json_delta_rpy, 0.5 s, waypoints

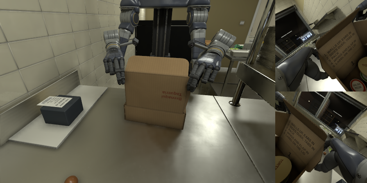R 611 -130 185, 38 21 -90, 87 25 42, 56, tips 18 11 125, 20 81 125, 7 83 125, -10 40 66, -22 39 59. L 632 131 186, 34 -27 -90, -82 39 -43, 55, tips 19 -11 125, 19 -79 125, 7 -83 125, -10 -40 66, -21 -39 60. Base. Camera 1100 17 404, -87 -15 -46, -17 99 0

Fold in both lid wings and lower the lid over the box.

{"right": {"position": {"x": 1.3, "y": 34.4, "z": 3.6}, "rotation": {"roll": 0.4, "pitch": 2.0, "yaw": 4.5}, "grip": 0.60, "thumb": {"thumb_x": -1.0, "thumb_y": 0.9, "thumb_z": 0.0}, "index": {"index_x": 5.2, "index_y": 2.9, "index_z": -0.4}, "middle": {"middle_x": 0.7, "middle_y": 0.4, "middle_z": 0.0}, "ring": {"ring_x": 0.0, "ring_y": 0.2, "ring_z": -0.2}, "little": {"little_x": 0.2, "little_y": 0.0, "little_z": 0.0}}, "left": {"position": {"x": -3.7, "y": -36.5, "z": 3.3}, "rotation": {"roll": -0.1, "pitch": 2.0, "yaw": -4.7}, "grip": 0.61, "thumb": {"thumb_x": -1.9, "thumb_y": -0.5, "thumb_z": -0.8}, "index": {"index_x": 7.6, "index_y": -6.1, "index_z": 0.1}, "middle": {"middle_x": 0.3, "middle_y": 0.1, "middle_z": 0.1}, "ring": {"ring_x": -0.1, "ring_y": 0.0, "ring_z": 0.1}, "little": {"little_x": -0.4, "little_y": 0.0, "little_z": 0.1}}, "base": {"forward": -0.1, "left": -0.1, "turn_left": 0.0}}
